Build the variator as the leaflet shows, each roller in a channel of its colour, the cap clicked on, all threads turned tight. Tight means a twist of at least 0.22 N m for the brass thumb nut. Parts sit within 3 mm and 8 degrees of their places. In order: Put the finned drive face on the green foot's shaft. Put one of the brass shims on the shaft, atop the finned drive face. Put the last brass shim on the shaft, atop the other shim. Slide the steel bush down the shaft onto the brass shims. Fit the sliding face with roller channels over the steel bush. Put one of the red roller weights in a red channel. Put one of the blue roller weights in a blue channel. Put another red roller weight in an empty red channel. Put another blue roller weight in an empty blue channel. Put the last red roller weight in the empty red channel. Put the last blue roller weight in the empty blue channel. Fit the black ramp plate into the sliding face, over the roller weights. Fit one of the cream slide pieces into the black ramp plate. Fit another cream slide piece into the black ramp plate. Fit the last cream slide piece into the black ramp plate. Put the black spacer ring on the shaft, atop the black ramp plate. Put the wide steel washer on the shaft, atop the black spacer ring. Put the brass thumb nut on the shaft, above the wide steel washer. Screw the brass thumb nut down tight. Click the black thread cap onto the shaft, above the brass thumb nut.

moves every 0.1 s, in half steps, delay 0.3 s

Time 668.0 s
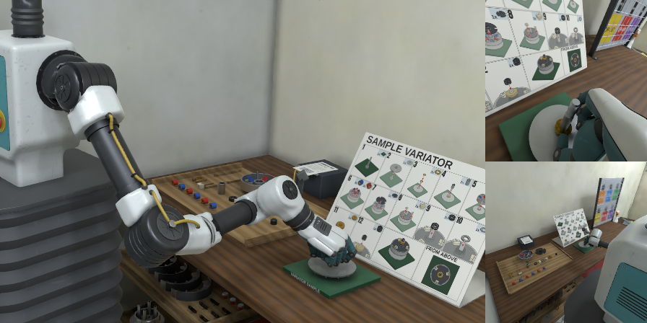C519 R559677608517592534592497461014t517526607i518565609m506545565r490542558l478541553e464637550

Rt499500500i500499500
R500496502t500498500i500502500
Rt500495500i500505500
R498496502t500493500i499509500m500499502r500500502l500500501
Rt500496499i499507499m500499505r500500503l500499504
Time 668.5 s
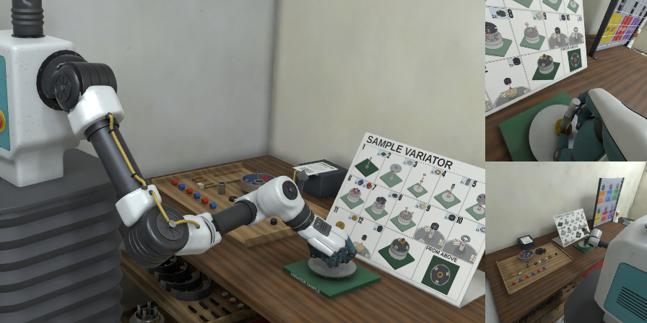C519 R559677608517593534592497461014t517526607i518565609m506545565r490542558l478541553e464637550

Rm500499507r500499504l500499503
Rm500500506r500500503l501498505
Rm500500504r500500502
Rr500500502
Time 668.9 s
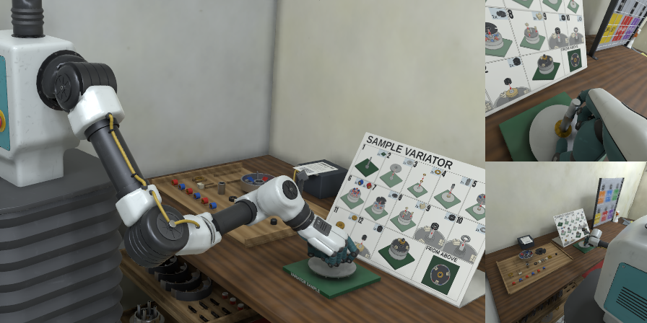C519 R559677608517593534592497461024t517520606i517574608m506544569r490542561l478541556e464637550

Rm500500502r500500502l500500501
Rm500500501
Rr500499501
Rr500499501
hold
R500492502r500499501
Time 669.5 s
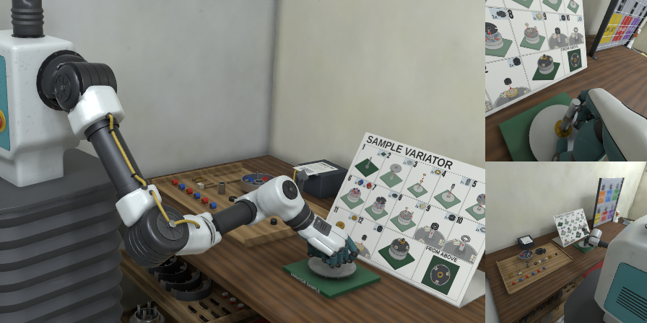C519 R559677608517593534592497461024t517520606i517574608m506544574r490541565l478539559e464637550

R500470502
R498442504
R495412508500498500500
R493398516500494502500
R484420533498484502500
R476458553496474502500i500499500
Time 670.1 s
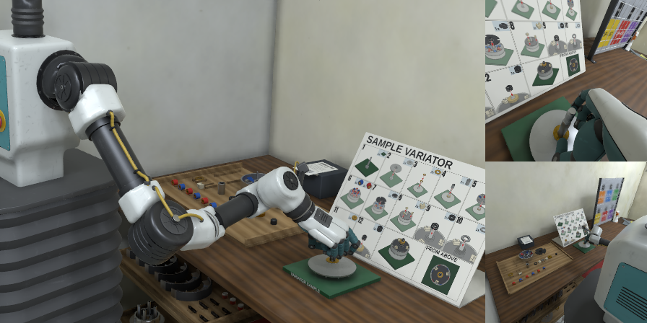C519 R559670609517592534592497461024t517520606i517574608m506544574r490540566l478539559e466634548

R467494576496462502500
R462512594496454500500
R459522600496452500500
R462522596496454500500
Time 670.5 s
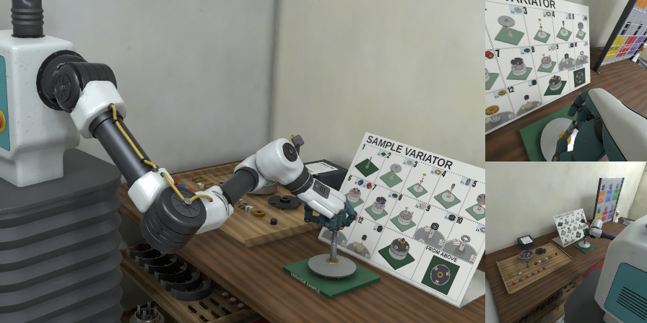C519 R555657616512593534596497473024t517520606i517574608m506544574r490540566l478539559e473625544

R469526572496464500500
R479528547498476500500
R489520521
R495506508500496500500
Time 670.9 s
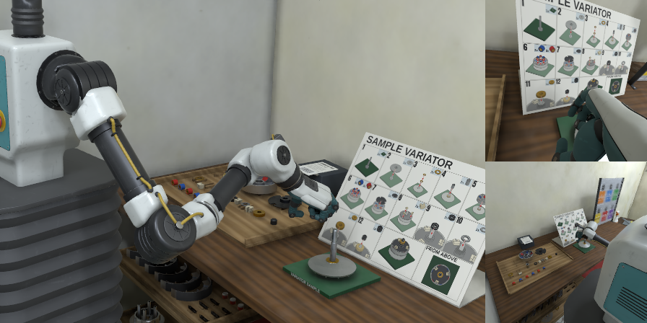C519 R546663635500594533600497507023t517520606i517573608m506544574r490540566l478539559e466643563

hold
hold
hold
B500500504
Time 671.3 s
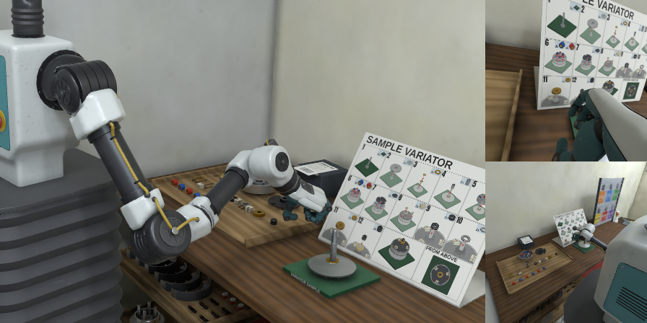C519 R545666638498594533599497512023t517520606i517573608m506544574r490540566l478539559e464645566

B500500518
B500500536
B500500551
B500500559
B500500558
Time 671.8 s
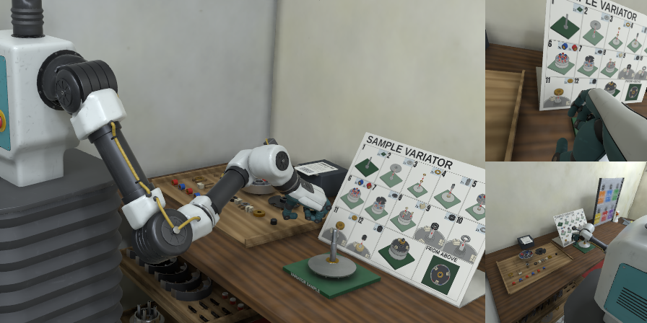C519 R545666641498594533599497514023t517520606i517573608m506544574r490540566l478539559e466645568

B500500550
B500500535
B500500516
hold
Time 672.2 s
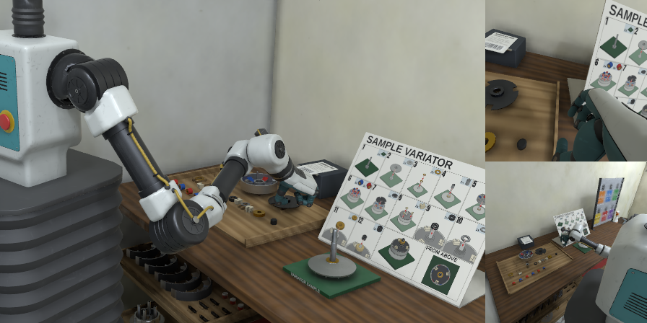C519 R540666666492594532595497530023t517520606i517573608m506544574r490540566l478539559e473645581

hold
R485496517500490500500 B500500500
R469498540498478498500
R450498565496464498500
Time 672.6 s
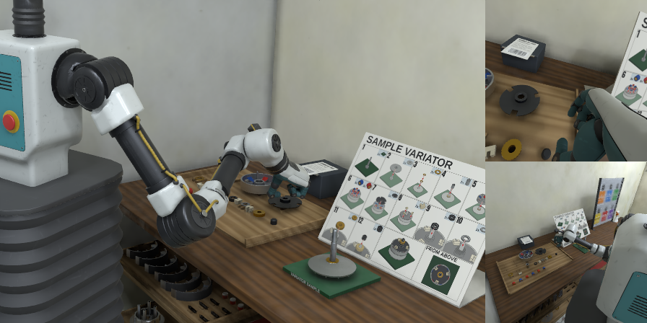C519 R536666676490594531593498536023t517520606i517573608m506544574r490540566l478539559e476645586

R436498582496454498500
R430496592496450498500
R430498592496448496500
R428498591496446496500
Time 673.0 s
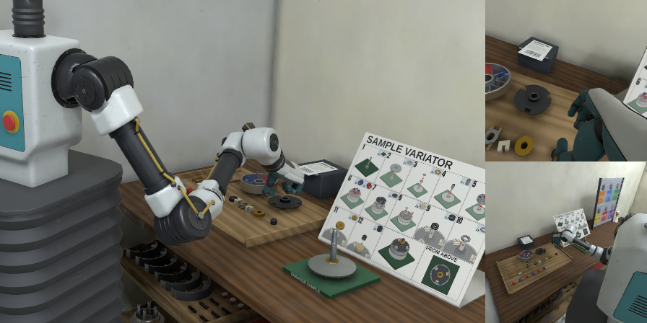C519 R531666682487595529588497548023t517520606i517573608m506544574r490540566l478539559e473648593

R428498591496446496500
R428496591496448496500
R428498593498448494500
R428498591498448494500
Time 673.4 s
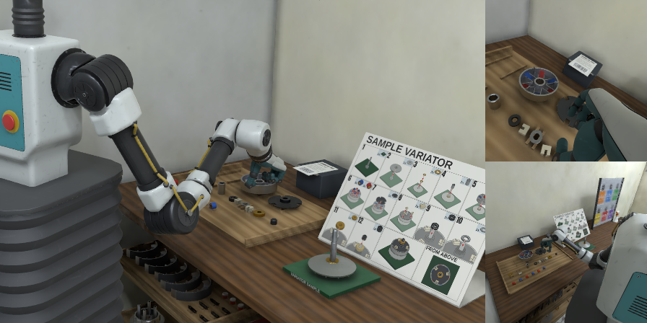C519 R515666702480596519562497578023t517520606i517573608m506544574r490540566l478539559e463651618

R426498591498446494500
R426496589498448494500
R426496589500448494500
R426496591500448494500
